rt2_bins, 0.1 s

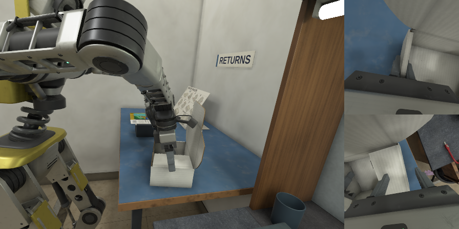R 459 -87 875, 22 -1 -98, -4 -100 0, 70. L 489 127 805, 50 -1 -87, -3 -100 0, 9. Base. Camera 390 -602 1174, 10 96 -25, 99 -8 10

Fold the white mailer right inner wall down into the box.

0 131 128 119 127 111 128 93 128 128 128 128 128 128 236 128 128 128
